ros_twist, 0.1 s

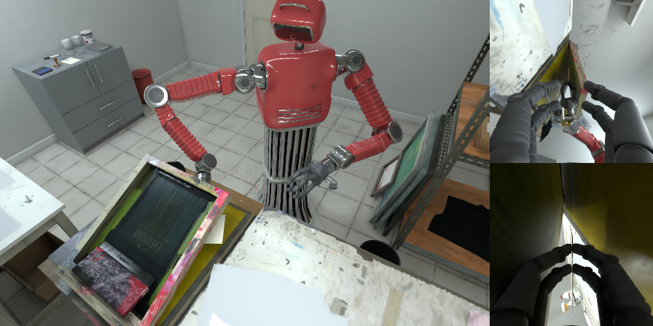R 464 -518 107, 92 -27 -30, -24 24 -94, 0, tips 18 -4 146, 18 7 147, -18 6 146, -18 -5 145. L 471 -154 180, 31 -93 -20, 18 -14 97, 34, tips 18 26 147, 18 -25 146, -18 -25 147, -18 25 147. Camera 1097 -434 946, -72 12 -68, 21 98 -5

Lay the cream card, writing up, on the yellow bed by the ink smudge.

right_twist: {linear: {x: -0.064, y: -0.158, z: -0.011}, angular: {x: -0.08, y: 0.21, z: -0.56}}
right_gripper: {position: 0.000}
right_thumb: {thumb_x: 0.000, thumb_y: 0.000, thumb_z: 0.000}
right_index: {index_x: 0.000, index_y: 0.000, index_z: 0.000}
right_middle: {middle_x: 0.000, middle_y: 0.000, middle_z: 0.000}
right_ring: {ring_x: 0.000, ring_y: 0.000, ring_z: 0.000}
left_twist: {linear: {x: 0.000, y: 0.000, z: 0.000}, angular: {x: 0.00, y: 0.00, z: 0.00}}
left_gripper: {position: 0.035}
left_thumb: {thumb_x: 0.000, thumb_y: 0.000, thumb_z: 0.000}
left_index: {index_x: 0.000, index_y: 0.000, index_z: 0.000}
left_middle: {middle_x: 0.000, middle_y: 0.000, middle_z: 0.000}
left_ring: {ring_x: 0.000, ring_y: 0.000, ring_z: 0.000}
